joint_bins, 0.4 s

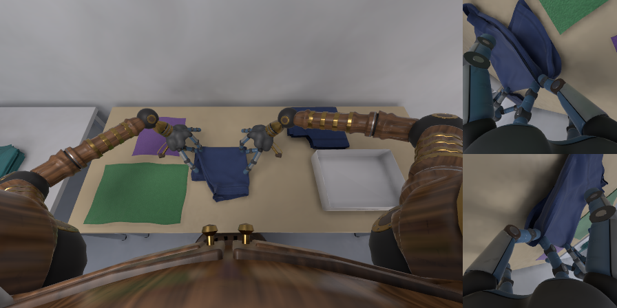R joints 54 71 -121 104 93 -41 -45, 548 -82 883, -7 58 -81, 6 82 57, 0, tips 0 -11 175, 116 0 177, 0 9 175, -129 0 171. L joints 67 58 -109 101 87 -61 -57, 563 153 882, -7 -58 -81, -5 82 -58, 0, tips 0 8 182, 116 0 177, 0 -11 183, -128 0 172. Torso joints 480. Base. Camera 101 -2 1705, 47 -1 -88, -3 -100 0

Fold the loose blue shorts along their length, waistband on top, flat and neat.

130 136 130 140 128 127 137 0 128 128 128 128 128 128 128 128 128 128 128 128 129 133 132 137 130 124 135 0 128 128 128 128 128 128 128 128 128 128 128 128 129 128 128 128
